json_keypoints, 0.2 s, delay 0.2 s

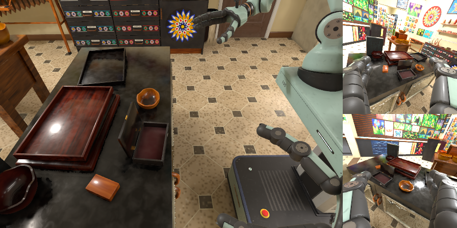R 516 -307 358, 86 43 -27, 45 -89 4, 151, tips 0 -88 177, 15 86 179, -15 86 179. L 542 352 378, 81 -57 -14, -51 -80 31, 151, tips 0 88 177, 15 -86 178, -15 -86 178. Camera 676 515 686, 0 -71 -70, -100 1 -1
{"right": {"points": [412.4, -358.3, 390.5, 477.1, -230.8, 354.9, 554.7, -383.3, 361.0], "thumb": [0.0, -87.5, 177.0], "index": [15.2, 86.2, 178.6], "middle": [-15.2, 86.2, 178.6]}, "left": {"points": [444.5, 420.8, 394.7, 497.8, 283.8, 404.6, 585.5, 420.8, 351.9], "thumb": [0.0, 87.8, 176.9], "index": [15.2, -85.8, 178.4], "middle": [-15.2, -85.8, 178.4]}}

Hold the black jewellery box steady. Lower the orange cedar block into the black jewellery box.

{"right": {"points": [462.2, -326.6, 360.2, 514.6, -207.3, 310.3, 597.6, -321.8, 326.7], "thumb": [0.0, -74.2, 176.1], "index": [15.2, 69.1, 177.6], "middle": [-15.2, 69.1, 177.6]}, "left": {"points": [517.0, 388.7, 366.5, 577.9, 264.0, 353.1, 647.8, 382.7, 318.6], "thumb": [0.0, 74.0, 176.9], "index": [15.2, -69.0, 178.4], "middle": [-15.2, -69.0, 178.4]}}
